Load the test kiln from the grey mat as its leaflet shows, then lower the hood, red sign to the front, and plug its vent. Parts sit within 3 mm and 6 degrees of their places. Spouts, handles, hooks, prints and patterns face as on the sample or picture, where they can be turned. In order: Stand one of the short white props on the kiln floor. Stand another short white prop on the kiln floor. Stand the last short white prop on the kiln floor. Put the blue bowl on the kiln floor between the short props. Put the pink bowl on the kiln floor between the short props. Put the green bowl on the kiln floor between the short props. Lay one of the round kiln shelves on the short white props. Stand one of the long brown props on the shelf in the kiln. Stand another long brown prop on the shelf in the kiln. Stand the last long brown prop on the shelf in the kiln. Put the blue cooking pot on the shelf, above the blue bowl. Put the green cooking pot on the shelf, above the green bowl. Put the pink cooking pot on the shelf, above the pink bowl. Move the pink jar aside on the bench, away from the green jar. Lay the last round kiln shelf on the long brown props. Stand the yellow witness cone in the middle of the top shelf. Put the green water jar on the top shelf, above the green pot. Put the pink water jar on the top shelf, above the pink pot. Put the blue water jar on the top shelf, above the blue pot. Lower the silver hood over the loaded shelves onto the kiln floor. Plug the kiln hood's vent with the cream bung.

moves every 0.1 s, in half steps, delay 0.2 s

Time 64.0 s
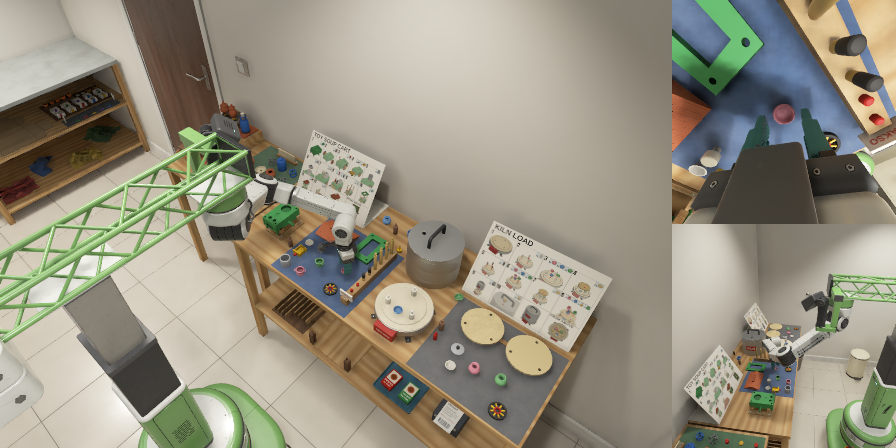C545 R497868557500600500531500405047e423785586

R500528500
R500524500
R500514500
R500506500
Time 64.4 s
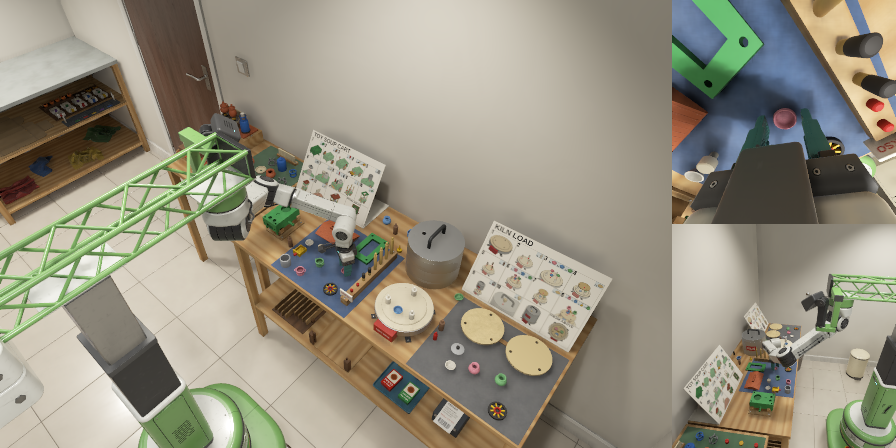C545 R497873557500600500531500405047e423787584

hold
R500498498500500500482
R500498500
hold
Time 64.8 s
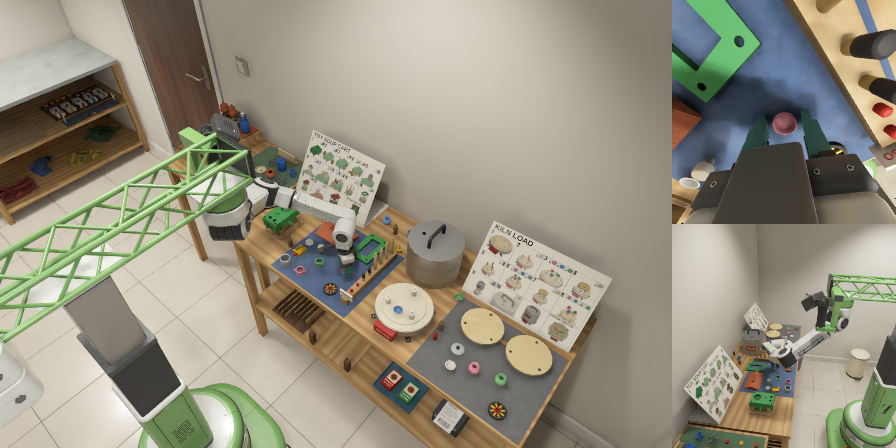C545 R497874557500600500531500405047e423788584

hold
hold
hold
hold
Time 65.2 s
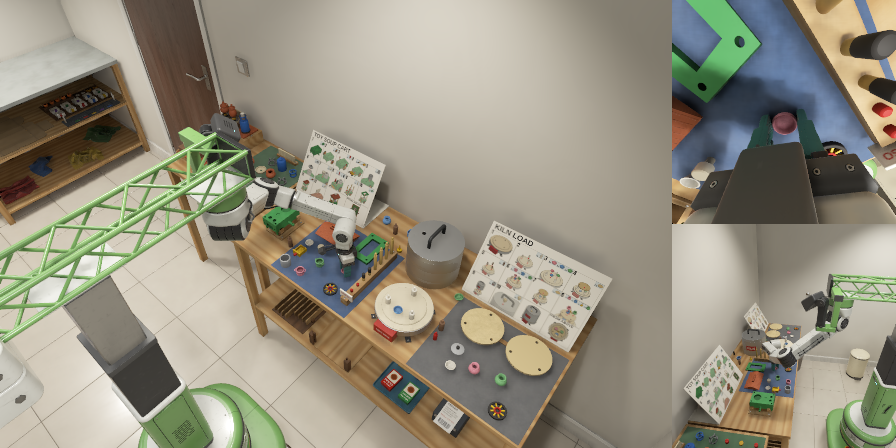C545 R497874557500600500531500405034e423788584

R500500500500500500495
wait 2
R500478500
R502452498
R512426488e512462516
R528414476e532458514
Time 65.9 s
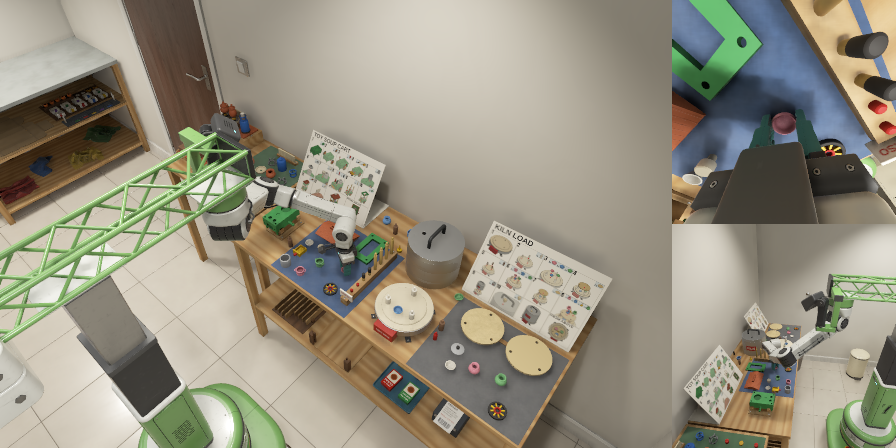C545 R497869557500600500531500405033e423786585

R550422458e558468505
R567440445e580482491
R579460435e594492479
R585474431e598500467
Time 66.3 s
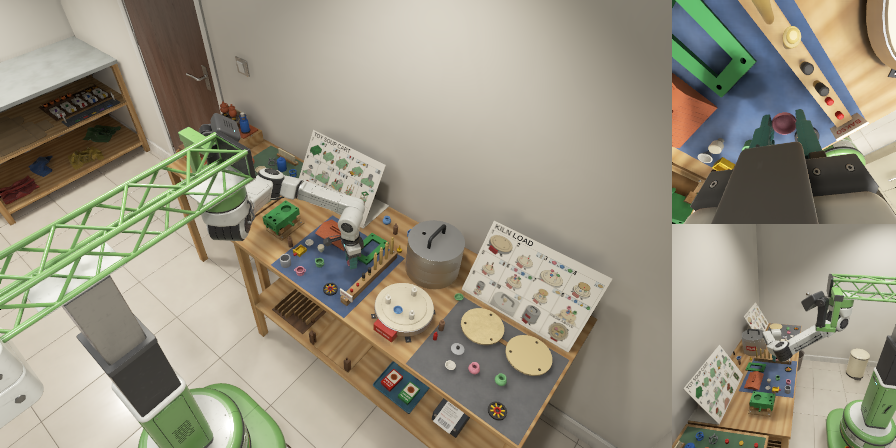C545 R507853549500600500531500405033e435779586

R585482429e600498459
R585486429e596496453
R587486429e592494449
R587488429e589494443
